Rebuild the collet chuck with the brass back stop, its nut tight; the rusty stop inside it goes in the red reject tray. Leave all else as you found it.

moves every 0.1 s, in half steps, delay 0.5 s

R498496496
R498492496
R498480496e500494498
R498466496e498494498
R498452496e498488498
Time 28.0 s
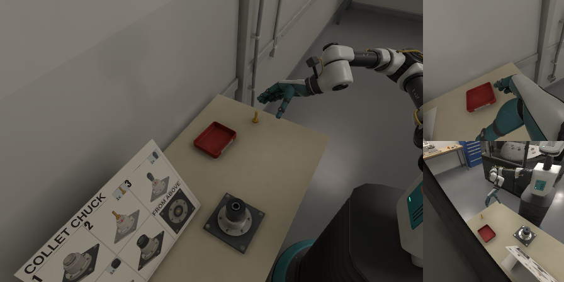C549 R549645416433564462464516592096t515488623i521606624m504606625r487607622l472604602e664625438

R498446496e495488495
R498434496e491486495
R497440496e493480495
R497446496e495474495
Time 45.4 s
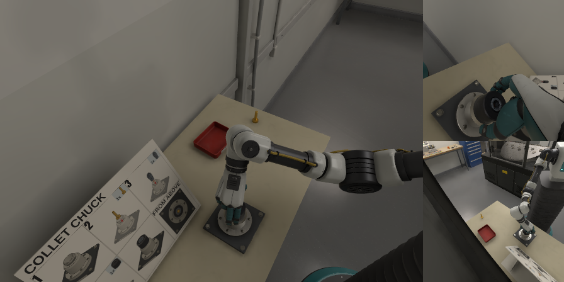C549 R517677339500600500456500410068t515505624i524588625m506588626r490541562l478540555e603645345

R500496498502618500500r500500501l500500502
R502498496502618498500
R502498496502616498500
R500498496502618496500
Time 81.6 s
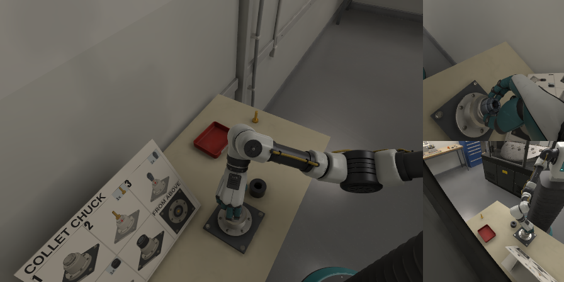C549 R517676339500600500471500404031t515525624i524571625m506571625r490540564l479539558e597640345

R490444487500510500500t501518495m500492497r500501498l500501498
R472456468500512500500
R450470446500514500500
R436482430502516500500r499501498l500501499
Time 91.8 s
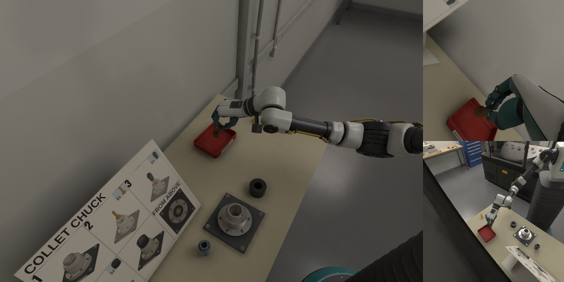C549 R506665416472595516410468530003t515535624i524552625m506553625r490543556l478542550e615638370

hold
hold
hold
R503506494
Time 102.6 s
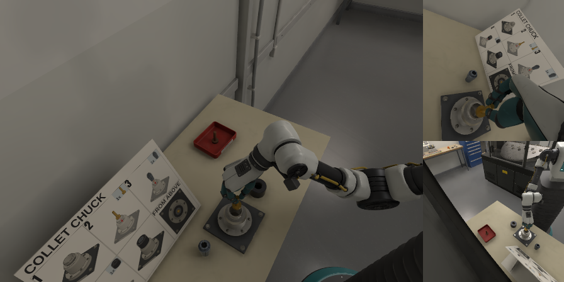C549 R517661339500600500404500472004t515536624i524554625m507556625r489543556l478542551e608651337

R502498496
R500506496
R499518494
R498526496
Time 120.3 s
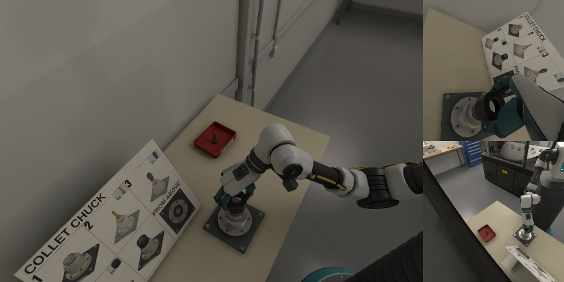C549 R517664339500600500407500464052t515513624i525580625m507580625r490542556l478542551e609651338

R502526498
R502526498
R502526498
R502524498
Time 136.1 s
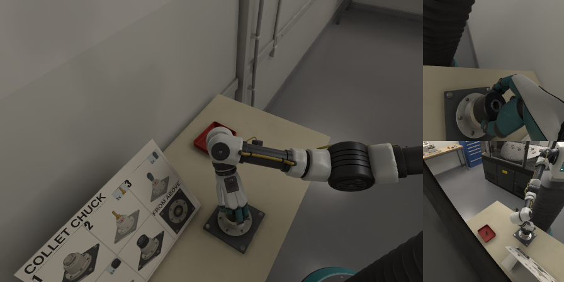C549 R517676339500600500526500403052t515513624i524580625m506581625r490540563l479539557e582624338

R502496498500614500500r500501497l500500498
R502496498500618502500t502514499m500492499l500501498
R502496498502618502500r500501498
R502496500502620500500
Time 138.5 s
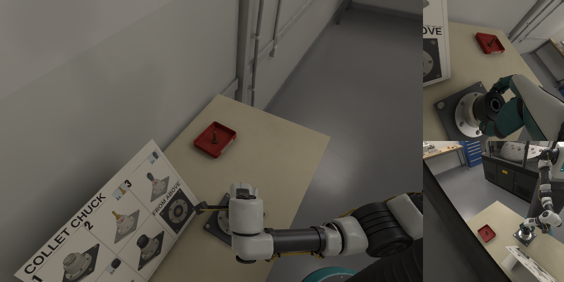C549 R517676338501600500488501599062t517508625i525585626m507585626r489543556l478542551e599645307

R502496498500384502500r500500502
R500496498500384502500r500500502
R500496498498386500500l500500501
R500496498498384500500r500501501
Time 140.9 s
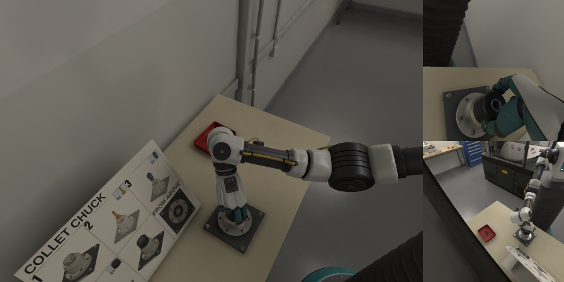C549 R517676339501600501513501401052t515513624i524581625m507581625r490540561l479539555e585628340

R502496498500618502500l500501499
R502496498500618500500t501515498i499492499r500501499l500501499
R502496498502618500500
R502496498502616500500i499491499m500490498r500501499l500501499
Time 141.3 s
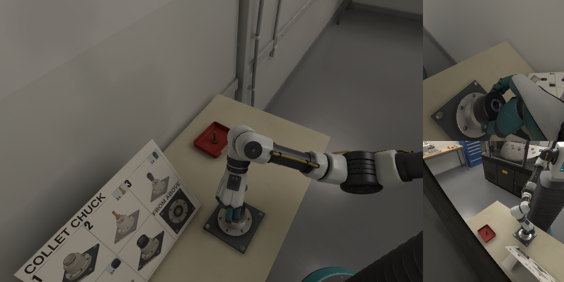C549 R517676339501600500452501413053t515513624i524581625m506581625r490541558l479540553e601644345

R502496498502616500500t501516498r499501499
R502496500502618498500
R502496498504618498500
R502496498504620498500
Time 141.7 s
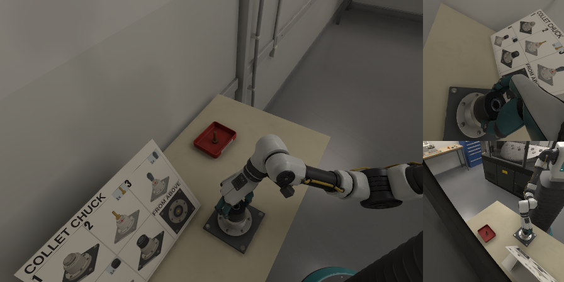C549 R517676339500600499403500476053t515514624i524581625m506581625r490542557l478541552e614655335

R502496498502620498500
R502494498502620498500
R502494498502618500500
R504494498502618500500t500516498m500492499r500501500
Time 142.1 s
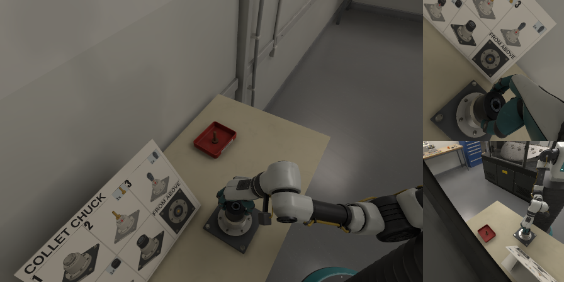C549 R517676339500600499416501554053t516513624i524581625m507581625r490542556l478542551e612655315

R504494498502604500500t500511499i499494500m500494499
R504494500500562500500t500503500i500498500m500498500r500500499
R504496498500510500500t500499500i500502500m500501500r500499500
R504496498500450500500t500497500i500504500m500504500
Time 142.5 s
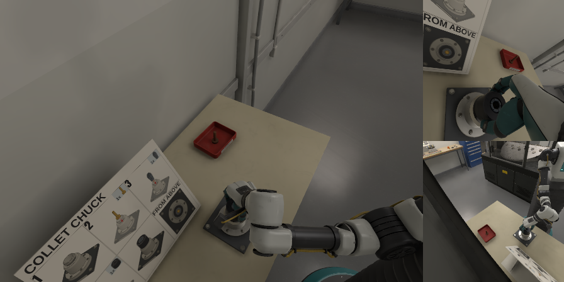C549 R517676338500600500484500599053t516513624i524581625m507581625r489542556l478542551e599646307

R502498496500406500500t500495500i500506500m500506500
R504498498500386500500t499494500i500505500m500507500r500499504l500499501
R502496498500382500500t499496500m500503500l501498505
R500496500500380500500t499499500r500499507l501499504
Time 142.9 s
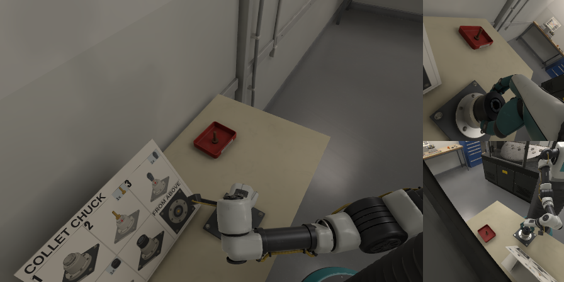C549 R517676339500600500529500596055t516511625i524581625m507581625r490542556l478542551e590637308

R500498498500382502500l500499503
R502498498500382502500r500499504l501498503
R502496498500382502500r500500502l501498503
R500494498500384502500r500500502
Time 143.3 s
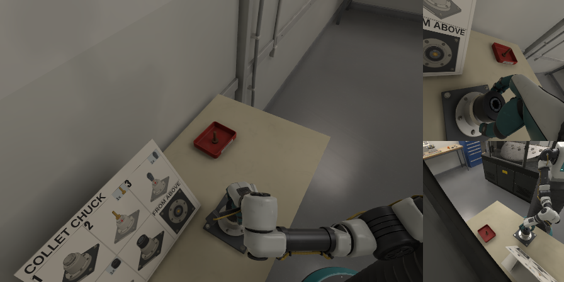C549 R517676339501600500458501591067t516506625i524587625m507588625r490541559l478540552e604650308

R500496498498384502500r500500502
R502496496498386500500l500501501
R502496496498384500500
R500496498498382500500l500501501
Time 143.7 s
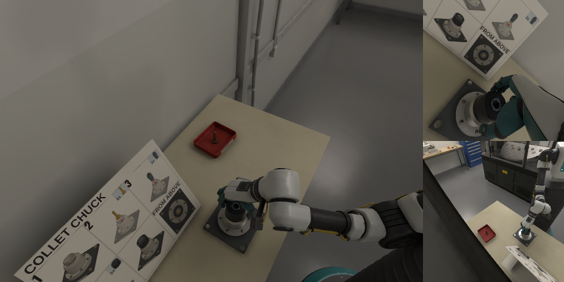C549 R517677339501600501405501532067t515506625i524587625m507587625r490540564l479538557e614656320

R500496498498380498500
R502494498496384498500l500500501
R502494498496388498500t500504500i500495500m500495500
R502494498498402500500t500509500i500494500
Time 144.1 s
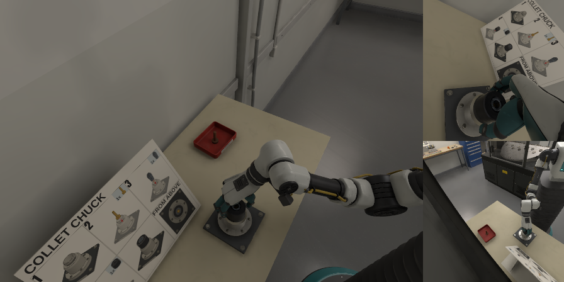C549 R517677339500600502412501453067t515506625i524587625m507587625r490540566l479539559e612653339

R502492496498416500500t500504500m500495500
R502494498500426500500t500504500i500495500m500495500
R504494497500446500500t499500500i500499500m500499500
R504494497500472500500t500509499i499495500m500496499r500500498l501500499
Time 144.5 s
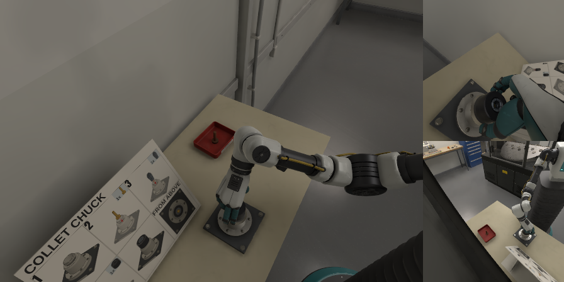C549 R517677339500600501474501404065t515506625i524587625m507587625r490540566l479539560e596639344

Rt501519497i499492499m500493498r500500497l501500497
Rt501524496i499489499m499490498
Rr500500497l501500497
Rt501523496i499487499m500488498r500500497l501500497
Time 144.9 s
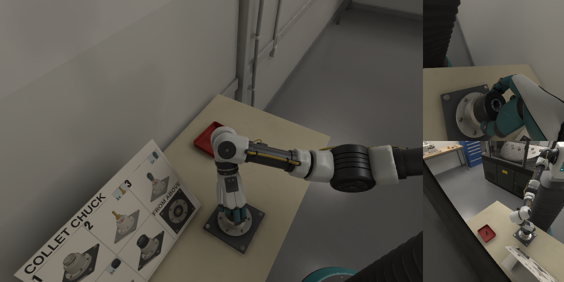C549 R517677339500600500525500403056t515511625i524581625m507582625r490540566l478539560e582625338

Rt501521497i499488499m500489498
Rt501520497i499489499m500490498r500500497l500500498
R502494496t500519498i499491499m500491499r500501497l500500498
Rt500517498i499492499m500492499
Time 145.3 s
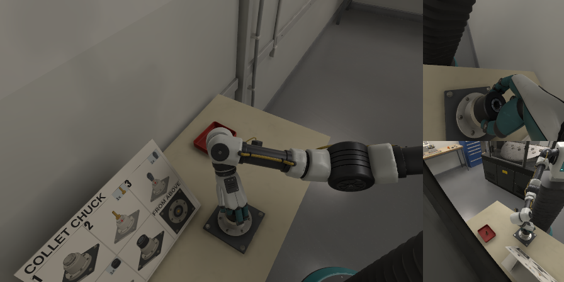C549 R517677339500600500528500404053t515513624i524581625m506581625r490540563l479539557e581623338

Rt500516498m500493499r500501498l500501498
Rt500515498i500493499r500501498
Rt500514498m500494498
R502496496500506500500m500494499r500501499l500501499
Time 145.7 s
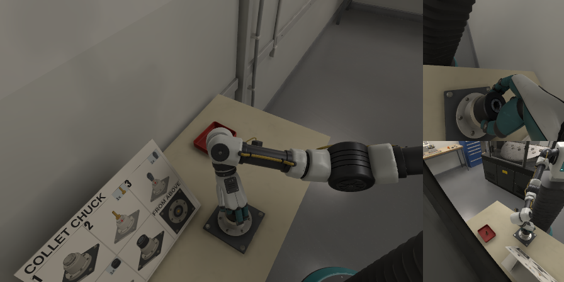C549 R517676339500600500528500404053t515513624i524580625m506580625r490540560l479539554e581623337

R502496498502532500500t500513499i499494500m500495499r499501499
R502496498502556500500t500516498m500494499l500501499
R504494498500570500500i499493499r499501499l500501500
R502496498500584500500r500501499
R502496498500602502500l500501500
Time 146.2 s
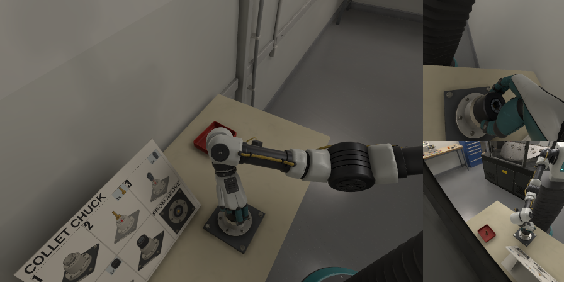C549 R517677338500600500527500404053t515512624i524579625m506580625r490541557l479540552e582624338

R502496498500614502500
R502496496500616500500
R502496496500618500500t502514499
R502494496500620500500
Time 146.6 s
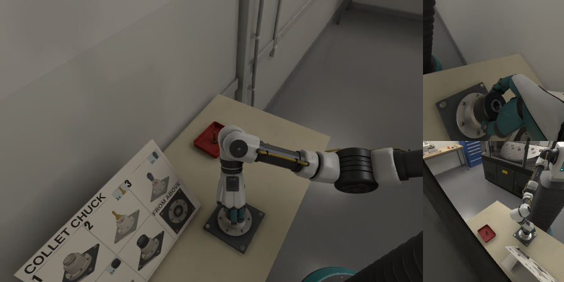C549 R517677338501600501481501402053t514512624i524580625m507581625r490542556l478541551e594638343

R502494498502618500500
R502496498502616500500
R502496498502616500500
R502496498502618498500
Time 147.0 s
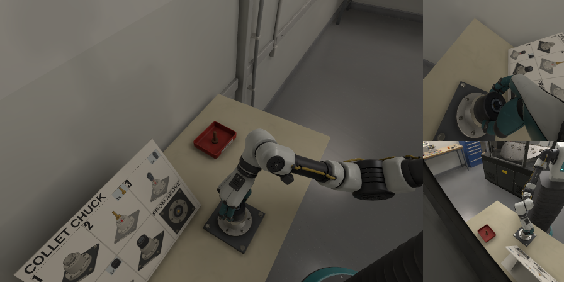C549 R517677338500600500416500446053t514513624i524580625m507581625r490543556l478542551e610652341

R502494498502618498500
R502494496502618498500
R504494497502620498500
R502494496502620498500
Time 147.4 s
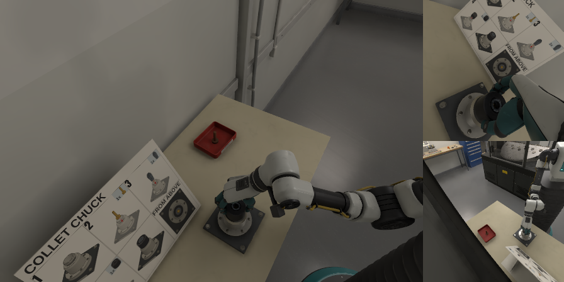C549 R517677338499600499403500524053t515513625i525581625m507581625r490543556l478542551e614657322

R502494496502620498500
R504494497500616498500
R504494498500588500500t501507499i499496500m500496499
Rt500499500i500499500m500499500
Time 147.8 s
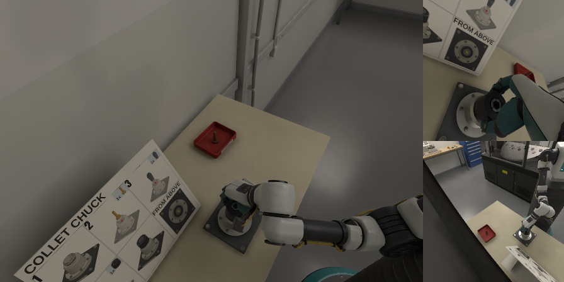C549 R517677338499600499452500588053t516513625i525581625m507581625r490543556l478542551e606651309

R504496498500486500500t500498500i500502500m500502500
R504496497500432500500t500496500i500504500m500505500
R504498497500398500500t499494500i500507500m500507500r500499502l500499501
R502496498500384500500i499506500r500497503l501498505
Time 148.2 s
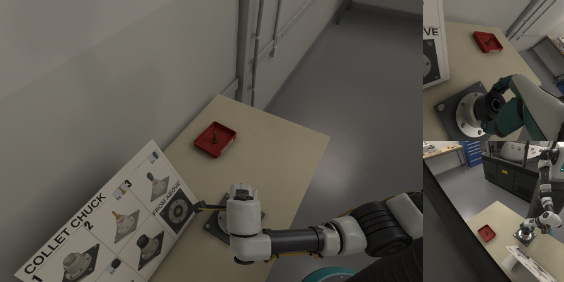C549 R517677339500600500526500596053t516513625i525581625m507581625r490543556l478542551e590637308

R500496500500382500500t499497500i499503500m500502500r500498506l500499503
R500498500500384500500i499500500r500499504l501498506
R502498498500384502500t500501500
R502496498500382502500r500500502
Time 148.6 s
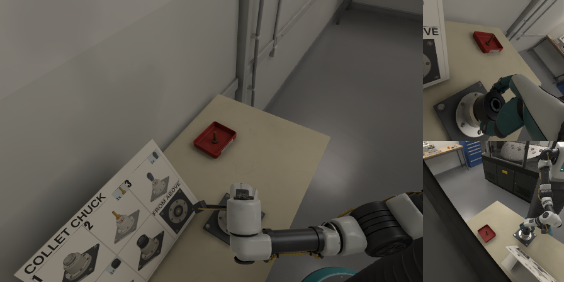C549 R517677338500600500492500600062t516509625i525585625m507586625r490542556l478542551e598644307

R502496498500380502500r500500502l500500502
R500496498500384502500r500500502
R500496498498386500500r500500502
R502496498498384500500r500500502
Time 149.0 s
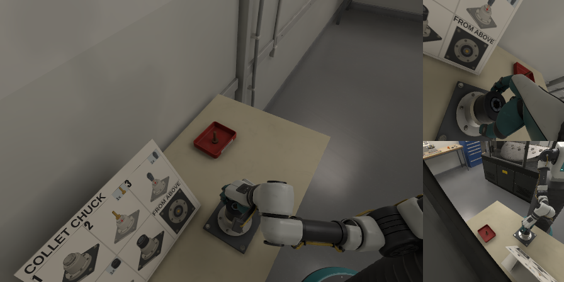C549 R517677338501600500422501563067t515506625i524588625m507588625r490540562l478539557e611654313

R502496498498382500500r500500502l501500501
R502496498498382500500
R500494498496384500500
R500494498496384498500
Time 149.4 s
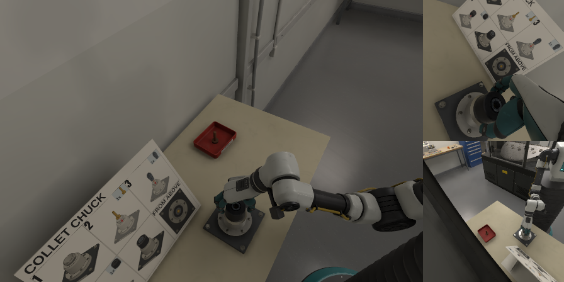C549 R517677338501600501401501486067t515506625i523588625m507588625r490540564l478539559e614655331

R502494498498392498500t500507500i500495500m499495500
R502494496498406500500t500509500
R502494498498420500500t500503500i500495500m500495500
R502494498500430500500t500498500i500495500m500495500
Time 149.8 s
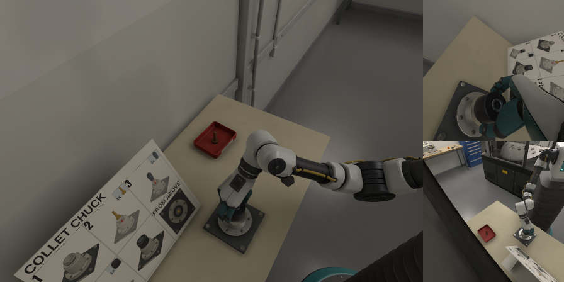C549 R517677338500600501443501418067t515506625i523588625m507588625r490540566l479539560e604646344

R504494497500454500500t500501500i500499500m500499500
R504494497500480500500t500511499i500495500m500495499r500500498l500500498
Rt501521497i499492499m500492498r500500497l500500497
Rt501524496i499490499m500490498l501500497
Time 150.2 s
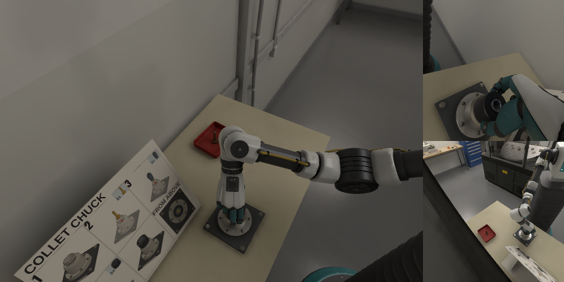C549 R517677339500600500507500400057t515511625i523583625m506583625r490540566l479539560e587631340

Rt501524496i499487499m500488498r500500497l501500497
R502496496502514500500t501522497i499488499r500500497
R502496496502540500500t501520497m500489498l500500498
R504496498500562500500t501519497i499491499m500491498r500500497l500500498
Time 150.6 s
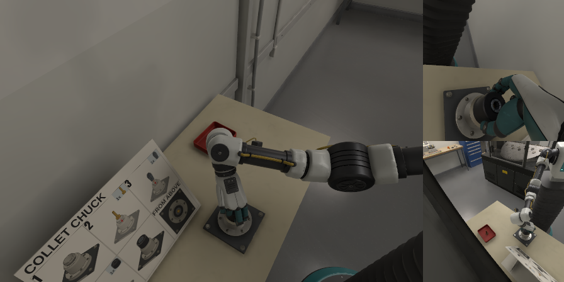C549 R517677339500600500528500404054t515512625i524581625m506581625r490540564l479539558e581623338

R504496498500574500500t501517498i499492499m500493499l500500498
R502496498500590500500t501515498i499493499r500501497l500501498
R502496498500606500500t502513498l500501498
R504496498500614502500t502513499i500494500m499494499
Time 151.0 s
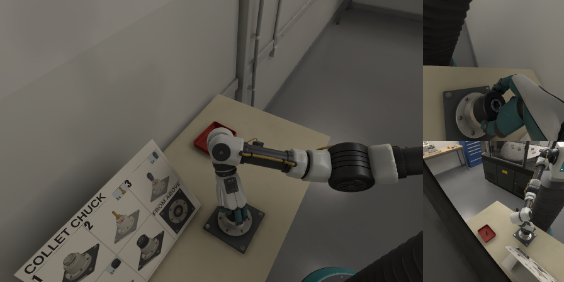C549 R517677338500600501517501401052t515513625i524580626m506580625r490540561l479539555e584628339

R504496497502618500500r500501499l500501498
R502496496502620500500i499493499m500493498
R502496496500618500500t503514498i499492499m500492498r499501499l500501499
R502496498502616500500
